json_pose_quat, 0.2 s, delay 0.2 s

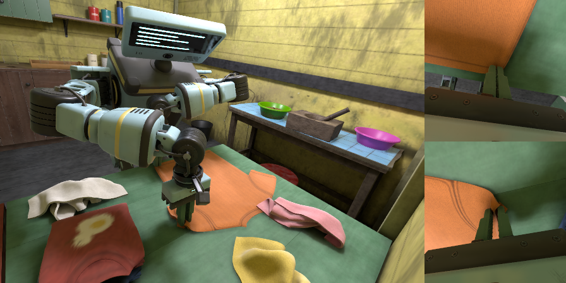R 622 -186 794, 0 1 -100, -1 -100 -1, 11. L 347 -122 802, 0 0 -100, -1 -100 0, 2. Base. Camera 945 -435 1203, -66 63 -41, 65 75 12
{"right": {"position": [0.622, -0.186, 0.794], "rotation": [0.003, -1.000, 0.003, -0.001], "gripper": 0.011}, "left": {"position": [0.347, -0.122, 0.802], "rotation": [0.001, 1.000, -0.004, -0.002], "gripper": 0.002}, "base": [0.000, 0.000, 0.000]}

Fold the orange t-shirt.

{"right": {"position": [0.622, -0.182, 0.791], "rotation": [0.007, -1.000, 0.003, 0.002], "gripper": 0.004}, "left": {"position": [0.347, -0.122, 0.801], "gripper": 0.000}}
